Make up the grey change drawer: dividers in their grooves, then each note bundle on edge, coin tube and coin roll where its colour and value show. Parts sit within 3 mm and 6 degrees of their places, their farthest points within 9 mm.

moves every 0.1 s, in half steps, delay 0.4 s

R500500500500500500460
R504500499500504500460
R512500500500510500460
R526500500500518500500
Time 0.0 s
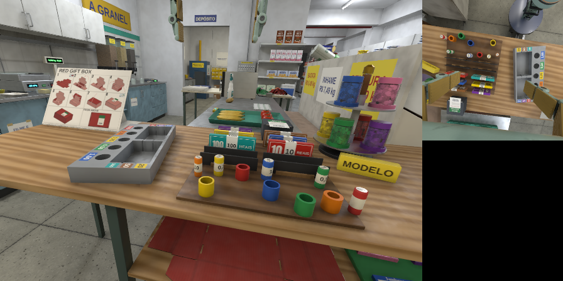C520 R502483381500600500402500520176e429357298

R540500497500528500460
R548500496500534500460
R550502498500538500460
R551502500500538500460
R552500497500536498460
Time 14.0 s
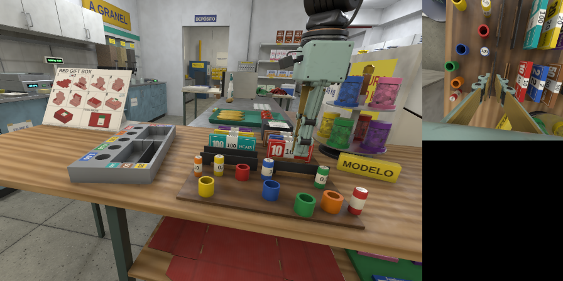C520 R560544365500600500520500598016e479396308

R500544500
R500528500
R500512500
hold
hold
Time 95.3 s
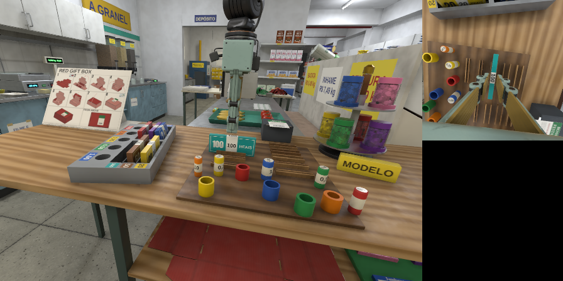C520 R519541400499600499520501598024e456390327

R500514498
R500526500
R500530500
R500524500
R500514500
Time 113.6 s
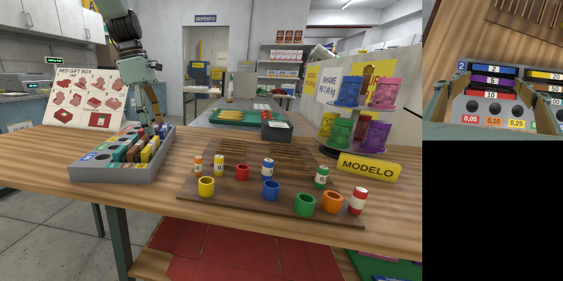C520 R448551425523597500499500400127e407383347

R496496501500496500500
R496496501
hold
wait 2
R500502500
hold
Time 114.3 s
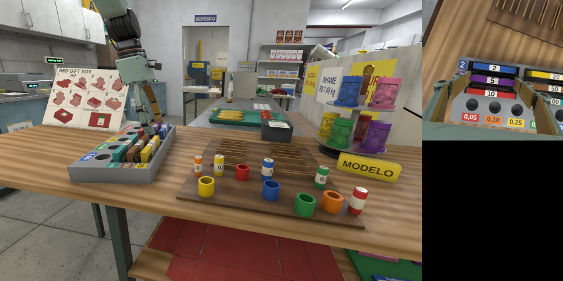C520 R447550425523597500501500400127e406382346

R500504502
hold
R500502500
hold
hold
R500500500500500500515
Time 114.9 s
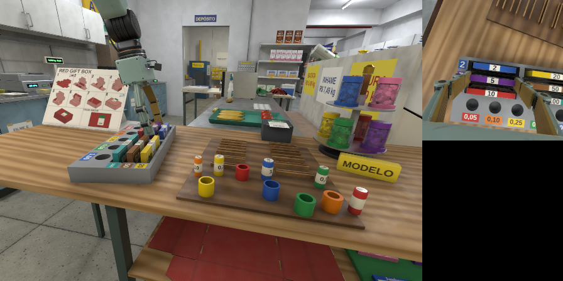C520 R447551425523597500501500400127e406383346

hold
hold
hold
hold
hold
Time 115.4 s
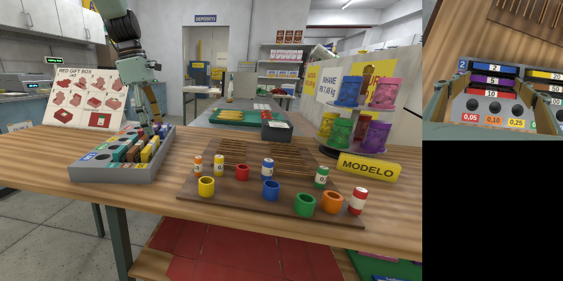C520 R447551425523597500501500400130e406383347

R500486500
R500470500
R500456500
R500456500
R500472500
hold
R500502500498500500500
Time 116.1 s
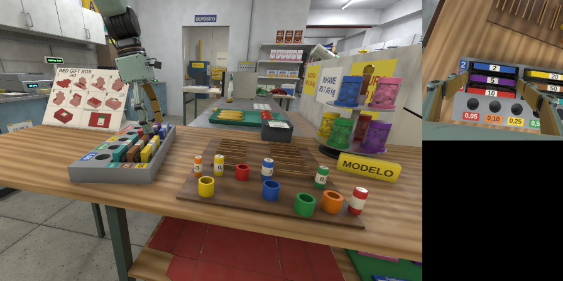C520 R447548425523597501501500400142e406381345

hold
hold
R505484495499494496460
R514470489501488492460
R525460480502480487460
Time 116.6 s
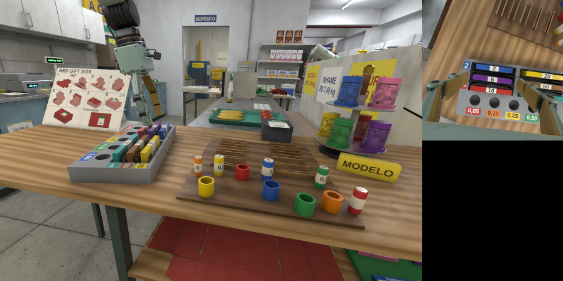C520 R447542425523597500501500400142e405378342

R534464472501472482460
R541474467501466480460
R541486465501466482460
R545498464501466484460
R545500464502464486467
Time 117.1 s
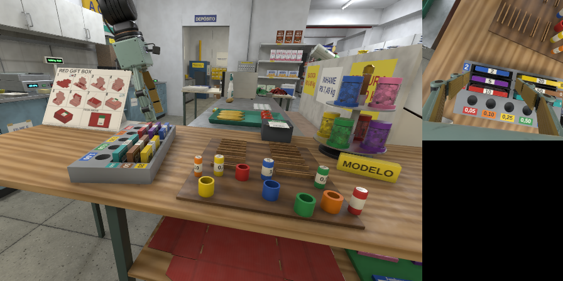C520 R450537423527596503509500400128e404374338

R544498462502464487500
R546500462502464489500
R546500462501464492500
R548500459501466494500
R546500460502468498500
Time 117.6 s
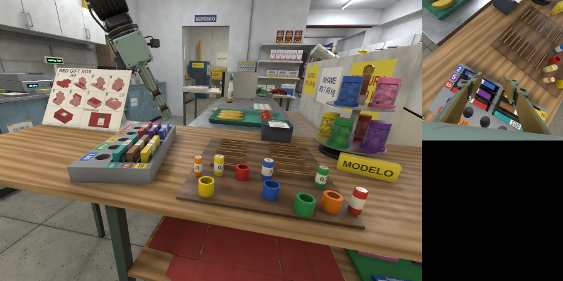C520 R461534414539591515540498409056e405367328

R546500460502468500500
R546498462500468500500
R546500460500468500500
R544500462500470502500
R544502462500472502500
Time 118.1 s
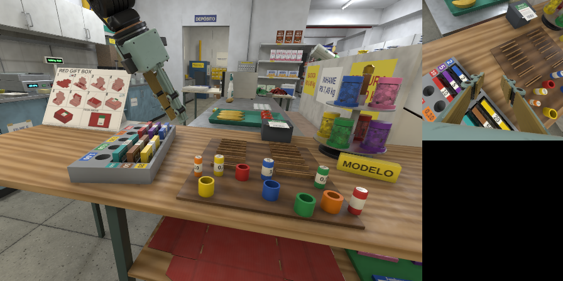C520 R473534403537588529567496426052e413362318

R545502464498472502500
R544502462497470505500
R546502460495468505500
R547502455492466503500
R551502453492466503500
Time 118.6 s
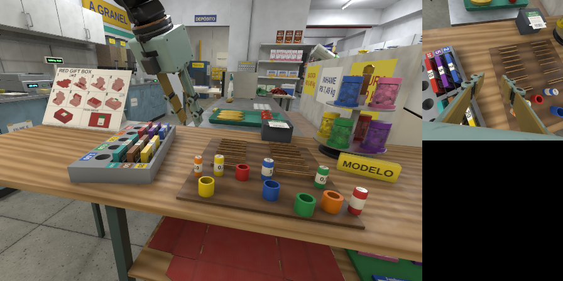C520 R485533393526588539586497448052e425360307

R544502460490466502500
R546502462488466500500
R546502462486466498500
R544500462484466499500
R544500462481466497500
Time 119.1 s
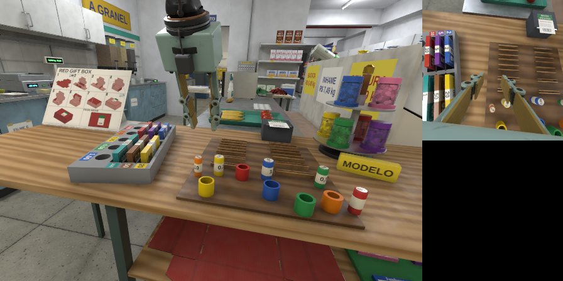C520 R496533383512590541597499475052e438361299

R543502464481466497500
R541502465479468495500
R541504467477470494500
R537510469474470492500
R536524472474470492500
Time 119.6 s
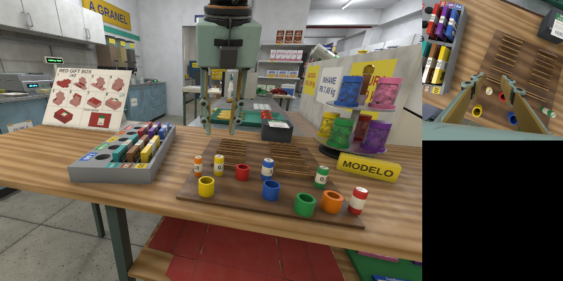C520 R508533372500595531600498508052e448365296

R534540474474472492500
R525544482479480493500
R514540489485488494500
R505522495493494495500
R500510500
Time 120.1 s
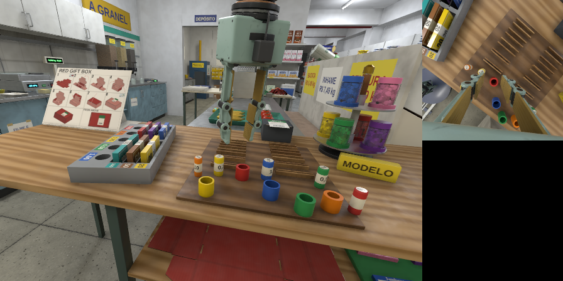C520 R519536363497599511593498536052e454370299

hold
hold
hold
hold
R500510500
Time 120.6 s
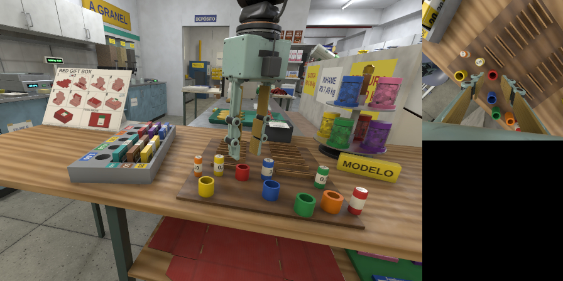C520 R523543360500600500588500547052e458376305

R500524500
R500540500
R500550500
R500542500500500500500
R500526500
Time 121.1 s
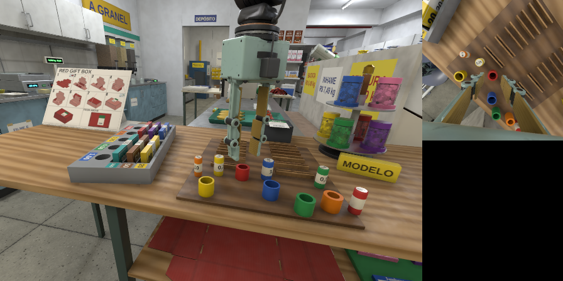C520 R523545360500600500588500547052e458376305

R498510500
hold
R500500500
hold
R500500500500500500460
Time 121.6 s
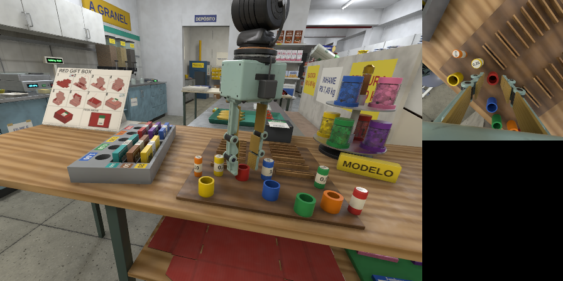C520 R523554360500600500588500547052e462382309

R500500500500500500460
R500500500500500500460
R500500500500500500460
R500500500500500500465
hold
hold
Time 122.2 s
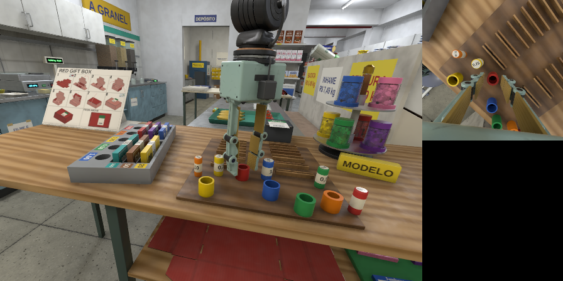C520 R522554360500600500588500547048e462382309

hold
R500486500
R498470502
R488440510500498500500
R475420520500496500500
R457410534498494500500
R441420547498492500500
